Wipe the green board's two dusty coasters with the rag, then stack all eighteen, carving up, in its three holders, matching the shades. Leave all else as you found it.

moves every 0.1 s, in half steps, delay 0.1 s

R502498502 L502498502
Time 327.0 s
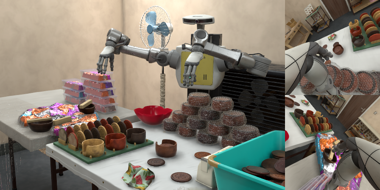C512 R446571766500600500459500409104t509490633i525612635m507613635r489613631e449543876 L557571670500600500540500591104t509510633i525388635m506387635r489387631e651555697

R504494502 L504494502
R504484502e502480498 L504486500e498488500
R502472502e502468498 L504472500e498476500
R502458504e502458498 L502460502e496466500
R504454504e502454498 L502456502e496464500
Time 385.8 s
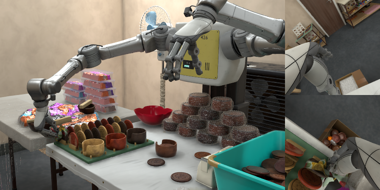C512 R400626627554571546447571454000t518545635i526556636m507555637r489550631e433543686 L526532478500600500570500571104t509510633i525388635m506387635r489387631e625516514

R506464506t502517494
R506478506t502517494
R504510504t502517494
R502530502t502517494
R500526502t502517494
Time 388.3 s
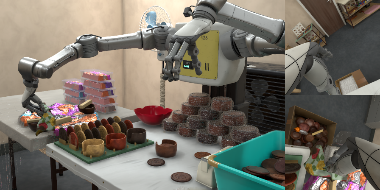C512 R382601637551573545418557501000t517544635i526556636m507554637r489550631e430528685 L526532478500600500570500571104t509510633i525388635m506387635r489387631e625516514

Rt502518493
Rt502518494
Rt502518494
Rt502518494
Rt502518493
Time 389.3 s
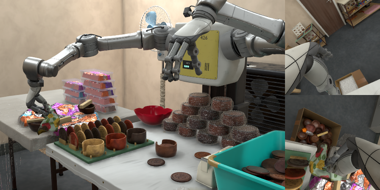C512 R393601632551573545422562489000t517544635i526556636m507554637r489550631e430526689 L526532478500600500570500571104t509510633i525388635m506387635r489387631e625516514

R595494452482476480500t502518493
R595496452482476480500t502517493
R597496452482474480500t502517493
R585514456484476482500t502518494
R567540463486482484500t502518494
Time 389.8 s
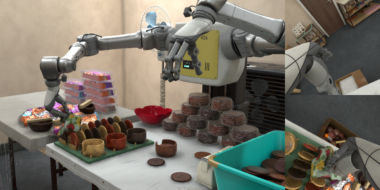C512 R418600619552572547439569461000t517544635i526555636m507554636r489550631e430529691 L526532478500600500570500571104t509510633i525388635m506387635r489387631e625516514

R525552462490490488500t502518494
R479550458t502518493e507532436
R459546461t502518493
R463544471t502518493
R478548490t502518493
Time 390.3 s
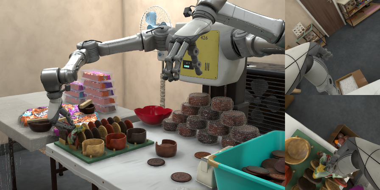C512 R418613608554570546447571454000t517544635i526555636m507554637r489550631e433538678 L526532478500600500570500571104t509510633i525388635m506387635r489387631e625516514

R490550506t502518494
R498552514t502518494
R498548516t502518494
R500516514t502517493
R506470510t502517494
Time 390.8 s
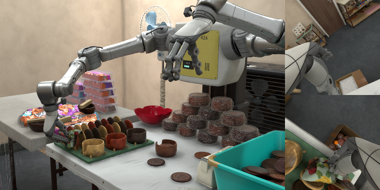C512 R415626609554570546447571454000t518545635i526556636m507555637r489550631e434544677 L526532478500600500570500571104t509510633i525388635m506387635r489387631e625516514

R506470508t502517494
R504502508t502517494
R504530506t502517494
R504540504t502517494
R504508506t502517494
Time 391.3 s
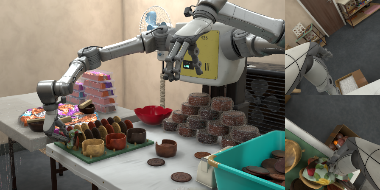C512 R415625610554571546446571454000t518545635i526556636m507555637r489550631e434545677 L526532478500600500570500572104t509510633i525388635m506387635r489387631e625516514

R508462508t502517494
Rt502517494
R506502506t502517494e502498490
R502530504t502517494
R504538506t502517494
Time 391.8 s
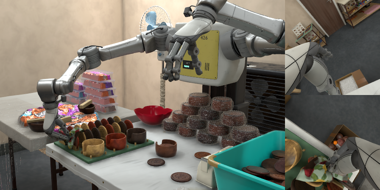C512 R415624610554571546446571454000t518545635i526556636m507555637r489550631e434543678 L527532478500600500570500572104t509510633i525388635m506387635r489387631e625516514

R504506508t502517494
R508464508t502517494
R508466508t502517494
R504500506t502517494
R502528504t502517494
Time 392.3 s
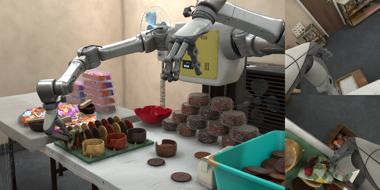C512 R415622610554571546446570454000t518545635i526556636m507555637r489550631e434542679 L526532478500600500570500571104t509510633i525388635m506387635r489387631e625516514

R502536504t502517494
R504506506t502517494
R506466508t502517494
Rt502517494
R504500506t502517494
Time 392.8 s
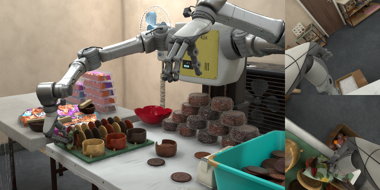C512 R415623610554571546446571454000t518545635i527556636m507555637r489550631e433542679 L526532478500600500570500571104t509510633i525388635m506387635r489387631e625516514

R504526502t502517494
R502534502t502517494
R504508506t502517494
R506468506t502517494
R506470506t502517494
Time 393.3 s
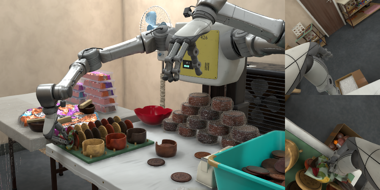C512 R415626610554571546446571454000t518545635i527556636m507555637r489550631e434543679 L526533478500600500570500571104t509510633i525388635m506387635r489387631e625516514

R504502506t502517494
R502522504t502517494
R502526504t502517494
R504518506t502517494
Rt502517494
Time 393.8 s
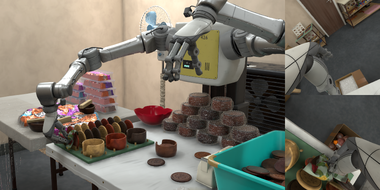C512 R414627610554571546447571454000t518545635i527556636m507555637r489550631e434545678 L526532478500600500570500571104t509510633i525388635m506387635r489387631e625516514

Rt502517494
Rt502517494
Rt502517494
Rt502517494
Rt502517494
Rt502517494
Rt502517494
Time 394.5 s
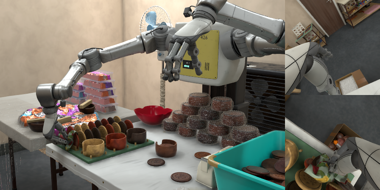C512 R414627610554571546446571454000t518545635i527556636m507555637r489550631e434545678 L526532478500600500570500571104t509510633i525388635m506387635r489387631e625516514

R506502504t502516494
Rt502516494
R506488502t502516494e498492490
R508456492t502517494e494474488
R514436480t502517494
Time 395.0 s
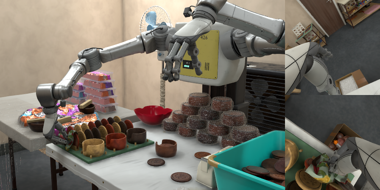C512 R415625610554571546447571454000t518545635i527556636m507555637r489550631e434542678 L526532478500600500570500571104t509510633i525388635m506387635r489387631e625516514

R519448472t502517494
R525476470t502517494
R529500467t502517494
R530524475t502517494
R524552490t502517494
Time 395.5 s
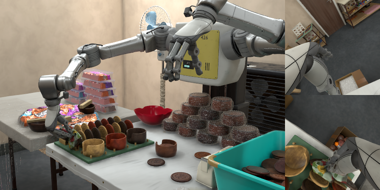C512 R421618602554571546446571454000t518545635i527556636m507555637r489550631e434541673 L526532478500600500570500571104t509510633i525388635m506387635r489387631e625516514

R516550502t502517494
R510498506t502517494
R508470508t502517494
R506490506t502516494
R504522504t502516494
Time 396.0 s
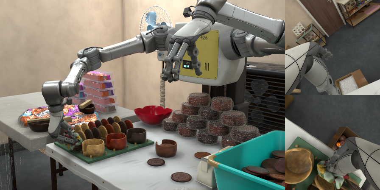C512 R423621601554571546446571454000t518546635i527556636m507555637r489550631e435543673 L526532478500600500570500571104t509510633i525388635m506387635r489387631e625516514

R504540504t502516494
R504526506t502516494
R506480508t502516494
R506458510t502517494
R504486508t502517494e498490496
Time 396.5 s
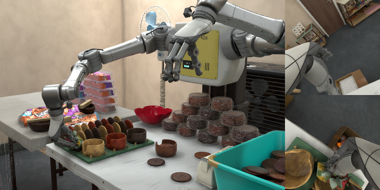C512 R423623601554571546446571454000t518545635i527556636m507555637r489550631e435544673 L526533478500600500570500571104t509510633i525388635m506387635r489387631e625516514

R504520506t502516494
R504536504t502516494
R504524506t502516494
R504482508t502516494
R506462510t502517494
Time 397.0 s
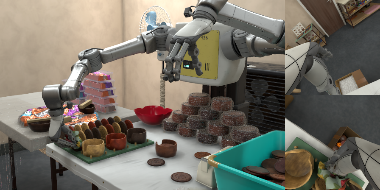C512 R424626600554570546447571454000t518546635i527556636m507555637r489550631e435544672 L526533477500600500570500571104t509510633i525388635m506387635r489387631e625516514

R506488508t502517494
R504520504t502516494
R504536504t502516494
R504522506t502516494
R506482508t502516494
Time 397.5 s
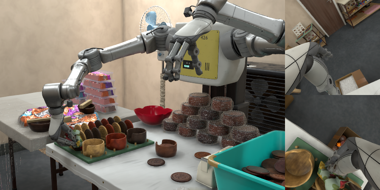C512 R424626600554571546446571454000t518545635i527556636m507555637r489550631e436546671 L526532478500600500570500571104t509510633i525388635m506387635r489387631e625516514

R506462510t502517494
R506488508t502516494
R504518504t502516494
R504534502t502516494
R504522504t502516494
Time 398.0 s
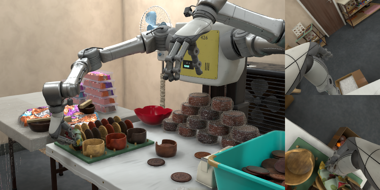C512 R424625600554571546446571454000t518545635i527556636m507555637r489550631e436546671 L526532478500600500570500571104t509510633i525388635m506387635r489387631e625516514

R506484508t502517494
R506464510t502517494
R504488508t502516494
R502518504t502516494
R504532502t502516494e508512478
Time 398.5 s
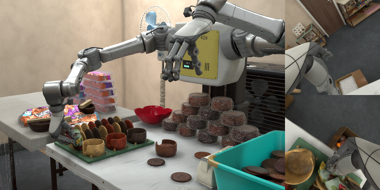C512 R424623600554571546446570454000t518546635i527556636m507555637r489550631e435545672 L526532478500600500570500571104t509510633i525388635m506387635r489387631e625516514

R500514502t502516494e506506486
R488466502t502516494e498486492
R474428506504504504500t502517494e492460496
R458418521510514512500t502517494
R449432537516522516500t502517494
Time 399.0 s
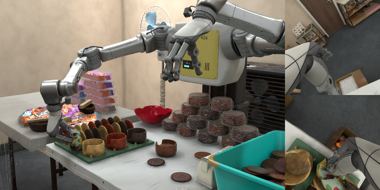C512 R420617601553571546444571457000t518545635i527556636m507554637r489550631e434538672 L526532478500600500570500571104t509510633i525388635m506387635r489387631e625516514

R447446545518526518500t502517494
R447454549518528520500t502517494
R449458551520528520500t502517494
R451458551520526520500t502517494
R451458549518526520500t502517494
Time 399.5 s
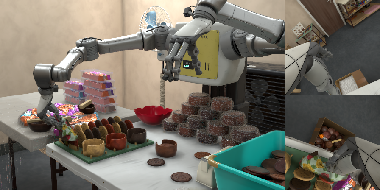C512 R406604613553572545424564485000t518545635i526556636m507554637r489550631e432530676 L526532478500600500570500571104t509510633i525388635m506387635r489387631e625516514

R461466541516522516500t502517494
R480482522510512508500t502517494
Rt502517494
Rt502517494
Rt502517494
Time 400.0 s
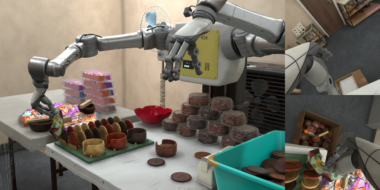C512 R399598619552573545418557501000t518545635i526556636m507554637r489550631e431527677 L526532478500600500570500571104t509510633i525388635m506387635r489387631e625516514

Rt502517494
Rt502517494
Rt502517494
R500498502t502517494
Rt502517494
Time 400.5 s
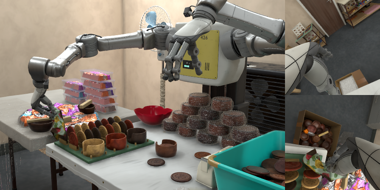C512 R399598619552573545418557501000t518545635i526556636m507554637r489550631e431527677 L526532478500600500570500571104t509510633i525388635m506387635r489387631e625516514

Rt502517494
Rt502517494
Rt502517494
Rt502517494
Rt502517494
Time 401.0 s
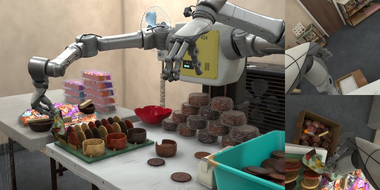C512 R398598619552573545418557501000t518545635i526556636m507554637r489550631e431527677 L526532478500600500570500571104t509510633i525388635m506387635r489387631e625516514

R506498498t502517494
R524496482t502517494
R543492461500502502500t502517494
R561488441t502517494e509496454
R573486429t502517494
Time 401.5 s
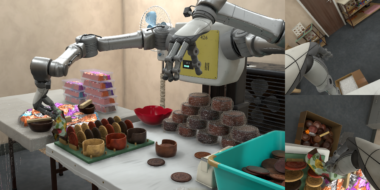C512 R405597613551573544418557502000t518545635i526556636m507554637r489550631e432527672 L526532478500600500570500571104t509510633i525388635m506387635r489387631e625516514

R579484425t502517494
R581486424500500502500t502517494
R581488426496494504500t502517494
R583490428492490504500t502517494
R585492430486484504500t502517494e517502454
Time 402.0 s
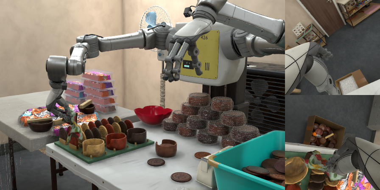C512 R426594593548575545416555498000t518545635i526556636m507554637r489550631e436528658 L526532478500600500570500571104t509510633i525388635m506387635r489387631e625516514

R587494432482478506500t502517494e515500462
R585498438478476508500t502517494e513506468
R581500444478474508500t502517494e512510478
R579500447476472506500t502517494e512512478
R575502449476472506500t502517493e514514474
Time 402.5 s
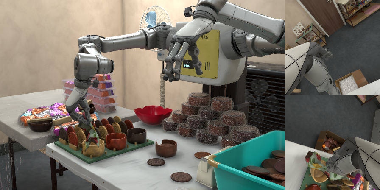C512 R448594574533586540416546471000t518545635i526556636m507554637r489550631e439529651 L527532478500600500570500571104t509510633i525388635m506387635r489387631e625516514

R575502449476470508500t502517493e515514472
R575502451476470508500t502517493e516514474
R577500451476472508500t502517494
R575500451476472508500t502518494
R575502451476472508500t502518494
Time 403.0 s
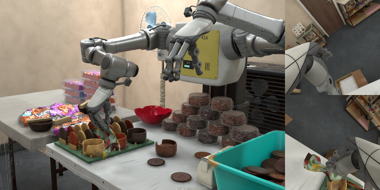C512 R468595559516595527425530441000t517544635i526555636m507554636r489550631e444532643 L527532478500600500570500571104t509510633i525388635m506387635r489387631e625516514

R575504451476472506500t502518494
R575508451476472506500t502518493
R573514451476472508500t502518493e527526469
R567534455476474508500t502518493e529534471
R557554463480476506500t502518494
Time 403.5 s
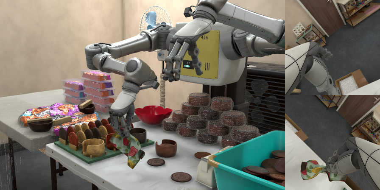C512 R487598544503600509443509419000t517544635i526555636m507554637r489550631e451539634 L526532478500600500570500571104t509510633i525388635m506387635r489387631e625516514

R540574475486484504500t502518494
R520584488490492502500t502518494
R506588496494496500500t502518493e522558504
R498586502t502518493e520550504
R498576504t502518493e518544506
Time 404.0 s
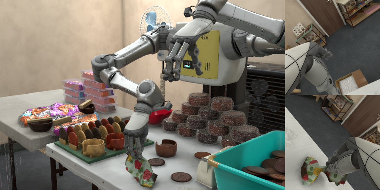C512 R495619538500600501452501412000t517544635i526555636m507554637r489550631e457553633 L526532478500600500570500571104t509510633i525388635m506387635r489387631e625516514

R496558506t502517494
R496532504t501508496i498496498m500500498r499507501
R498510504t498492499i500511500m500512499r500515501
Rt497481500i500521501m500518500r500526501
Rt496478500i499520500m500522500r500518500
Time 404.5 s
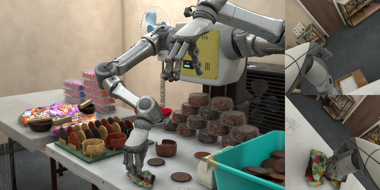C512 R495629538500600500452500413003t517541634i526560636m507561635r489560631e459558634 L526532478500600500570500571104t509510633i525388635m506387635r489387631e625516514

Rt498485500i499514499m500514500
Rt499495499r500506500
Ri500502500
Rr500503500
hold
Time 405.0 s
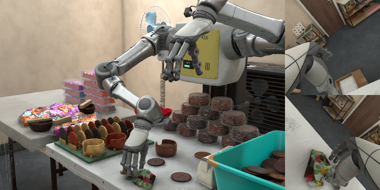C512 R495629538500600500451500413039t514524634i525579636m507578636r489578632e459558634 L526532478500600500570500571104t509510633i525388635m506387635r489387631e625516514

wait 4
R498498502
hold
hold
hold
Rt500499501i500501500m500499499
Rt498492502i498510502m499490494r500494498
Rt497480502i496522502m499473475r499479485
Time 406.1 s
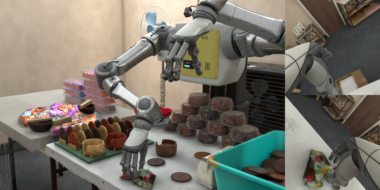C512 R494629538500600500451500413040t514523634i525579636m507577635r489578631e459558634 L526532478500600500570500571104t509510633i525388635m506387635r489387631e625516514

Rt496473499i495528499m500473459r500467464
Rt496476497i494522496m502482457r501473450
Ri495511496m501495475r501488462
Ri497504498m500498491r501499478
Rm500500495
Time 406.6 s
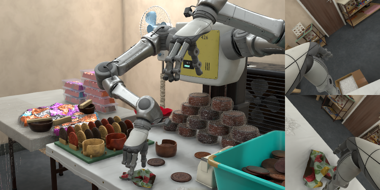C512 R494629538500600500451500413072t509491633i517611635m506547585r489543577e459558634 L526532478500600500570500571104t509510633i525388635m506387635r489387631e625516514

Rr500500496
hold
Rr500500499
hold
hold
R500474502t501504501i500493502
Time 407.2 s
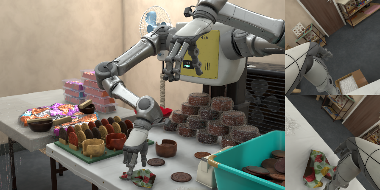C512 R494629538500600500451500413073t509490633i517612634m507547581r489543571e459558634 L526532478500600500570500571104t509510633i525388635m506387635r489387631e625516514

R500450504498498500500t501508501i499489502
R494446508494486502500t502510501i500487501
R490456514488472502500t502510500i500489500e461470531
R486460518486466502500t502509500i500491500
R484460522486464502500t502509500i500491500
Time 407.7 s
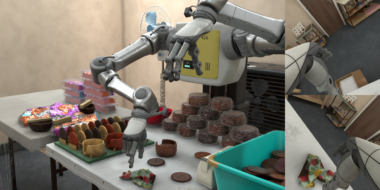C512 R493617540499600493467493406050t511504634i516595636m507547581r489543571e451551640 L526532478500600500570500571104t509510633i525388635m506387635r489387631e625516514

R482460522486464504500t502510500i500490500
R480460524484464506500t502510500i500490500
R478462526484464506500t502509500i500490500
R477464528486464506500t502509500i500490500
R475466530486466508500t501508500i500489500
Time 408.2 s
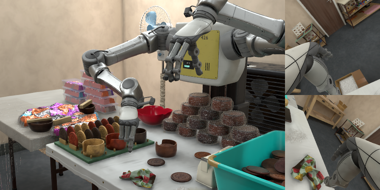C512 R487607546497598479501479402028t513519634i517579636m507547581r489543571e441544654 L526532478500600500570500571104t509510633i525388635m506387635r489387631e625516514

R471468533486466510500t501508500i500489500e471462549
R469472535488466512500t502508500i500493499e473458549
R469474537490466512500t502509500i500495499
R467476539490466514500t500500499i500496499
R465480541490466514500t500503499i501492499m500500498r500500499
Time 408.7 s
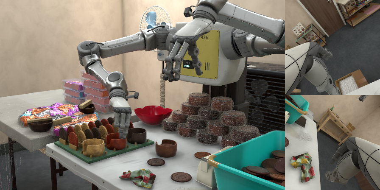C512 R479600554494594467534470411011t515530634i517567635m507547581r489543571e434534668 L526532478500600500570500571104t509510633i525388635m506387635r489387631e625516514

R463484541492466514500t500501500i500499500m500500499r500500501
R463488541494466516500t500503501r500500501
R463490539494466518500t500503501m500500501
R463494539494466518500t500501500i500501500r500500499
R461496539496466518500t501506498i501495498m500500499r500500498
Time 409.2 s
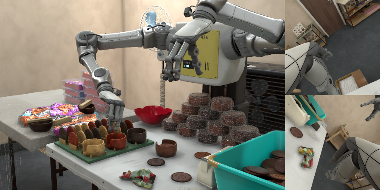C512 R469596564491590457565473429008t516532634i517566635m507547580r489543572e431523678 L526532478500600500570500571104t509510633i525388635m506387635r489387631e625516514

R463498541498466518500t500502500i499501501m500500501r500500499
R463498539500466518500t500505499i500498500m500500499
R463498539500466518500t501508498i501494498m500500497r500501497
R463498537502466518500t500499500i500502500m500500501r500500501
R463498537502466518500t499496501m500500501
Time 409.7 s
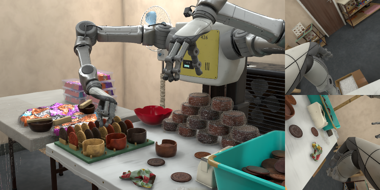C512 R460596574490588453587485453000t517540633i518560634m507547578r489544569e430511681 L526532478500600500570500571104t509510633i525388635m506387635r489387631e625516514

R463498537504466518500m500500502
R465498537504466518500
R465498535506466518500
R465500535508466516500
R463500535510466516500
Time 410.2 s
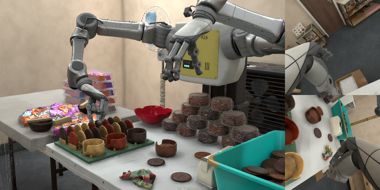C512 R450596583491587452599501483006t516535634i517566635m507547580r489543571e432502680 L526532478500600500570500571104t509510633i525388635m506387635r489387631e625516514

R463502535510466516500
R465502535512466514500
R465502533514466514500
R465504533516466514500e505500468
R465506533518466512500e503512468
